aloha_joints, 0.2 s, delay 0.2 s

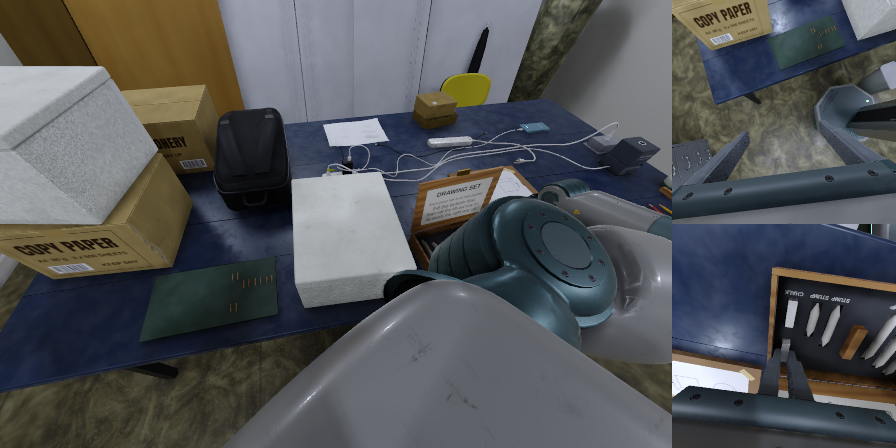R joints 102 142 -121 108 -108 51 1, 104 -748 806, 31 -18 -93, 49 87 0, 12. L joints 109 94 -84 136 108 -90 -1, 372 414 1114, 21 -22 -95, -71 -70 0, 128. Torso joints 731. Base. Head -45 52. Camera 104 -53 1449, 44 -44 -78, -70 -71 0
[1.901, 1.648, -1.472, 2.375, 1.877, -1.575, -0.019, 1.00, 1.782, 2.482, -2.104, 1.893, -1.880, 0.883, 0.026, 0.10, 0.731, 0.000, 0.000, 0.000, -0.779, 0.901]

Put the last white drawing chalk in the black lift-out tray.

[1.901, 1.648, -1.472, 2.375, 1.877, -1.576, -0.019, 1.00, 1.772, 2.471, -2.122, 1.886, -1.879, 0.856, 0.032, 0.07, 0.730, 0.000, 0.000, 0.000, -0.776, 0.899]
